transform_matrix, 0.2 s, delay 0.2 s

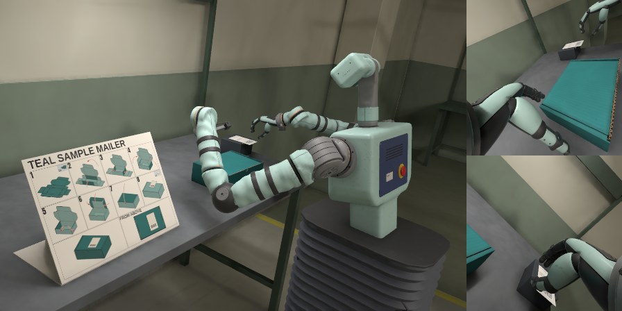R 627 -144 933, 44 12 -89, 88 13 45, 29, tips 13 19 104, 17 60 105, 3 61 105. L 560 223 919, -14 -31 -94, -91 41 0, 81, tips 13 11 103, 18 -87 105, 3 -90 106. Base. Camera -469 1346 1441, 60 -74 -32, -74 -66 14
right matrix: -0.167 0.885 0.435 0.627 0.985 0.127 0.119 -0.144 0.050 0.448 -0.893 0.933; gripper: 0.029; thumb: 0.013 0.019 0.104; index: 0.017 0.060 0.105; middle: 0.003 0.061 0.105
left matrix: -0.386 -0.912 -0.139 0.560 -0.859 0.410 -0.307 0.223 0.337 0.001 -0.941 0.919; gripper: 0.081; thumb: 0.013 0.011 0.103; index: 0.018 -0.087 0.105; middle: 0.003 -0.090 0.106
base: 0.000 0.000 0.000

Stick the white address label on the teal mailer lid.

right matrix: -0.182 0.787 0.589 0.682 0.983 0.141 0.115 -0.227 0.008 0.600 -0.800 0.940; gripper: 0.030; thumb: 0.012 0.018 0.104
left matrix: -0.386 -0.912 -0.140 0.560 -0.858 0.411 -0.307 0.223 0.338 0.002 -0.941 0.919; index: 0.018 -0.089 0.104
